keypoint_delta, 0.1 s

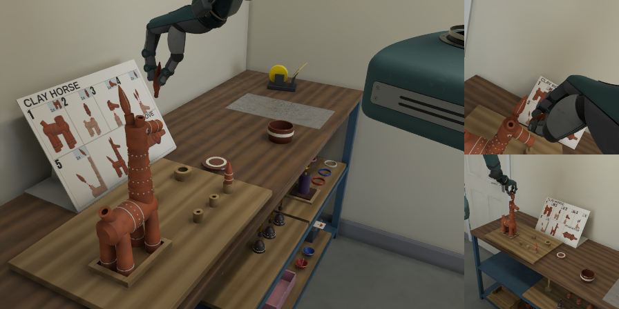R -125 248 778, -26 96 -9, -80 -17 57, 5, tips 15 35 124, 21 54 125, 4 56 125. Base. Camera 648, 2 46 89, 100 -4 0

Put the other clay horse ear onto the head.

R480513477495500505502501497t500516495i499491496m500494497 B500500500
